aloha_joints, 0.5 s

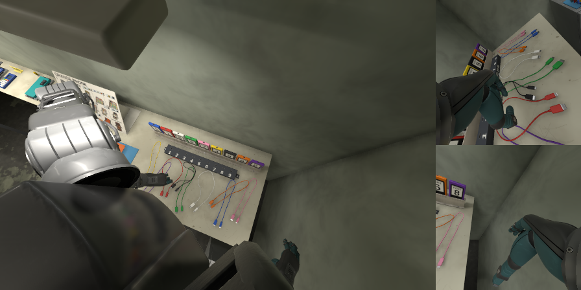R joints -54 13 4 143 5 -52 9, 251 -266 257, -1 0 -100, 100 0 -1, 96, tips 15 -12 123, 21 106 124, 4 106 125, -13 107 122. L joints -23 68 -84 110 -74 -53 101, -1 285 98, 8 17 -98, -82 57 3, 14, tips 17 -26 107, 17 -68 108, 6 -43 74, -10 -40 67. Torso joints 692. Base. Camera 191 42 968, 19 25 -95, 80 -59 0
[-0.404, 1.183, -1.468, 1.922, -1.286, -0.927, 1.760, 0.15, 0.017, -0.026, 0.107, 0.017, -0.068, 0.108, 0.006, -0.043, 0.074, -0.010, -0.040, 0.067, -0.949, 0.218, 0.071, 2.488, 0.086, -0.907, 0.164, 1.00, 0.015, -0.012, 0.123, 0.021, 0.106, 0.124, 0.004, 0.106, 0.125, -0.013, 0.107, 0.122, 0.692, 0.000, 0.000, 0.000]

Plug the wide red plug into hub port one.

[-0.319, 1.088, -1.557, 1.620, -1.649, -0.764, 2.473, 0.15, 0.017, -0.026, 0.107, 0.018, -0.068, 0.108, 0.006, -0.043, 0.075, -0.010, -0.041, 0.066, -0.951, 0.218, 0.071, 2.489, 0.086, -0.907, 0.164, 1.00, 0.015, -0.012, 0.123, 0.021, 0.106, 0.124, 0.004, 0.106, 0.125, -0.013, 0.107, 0.122, 0.692, 0.000, 0.000, 0.000]
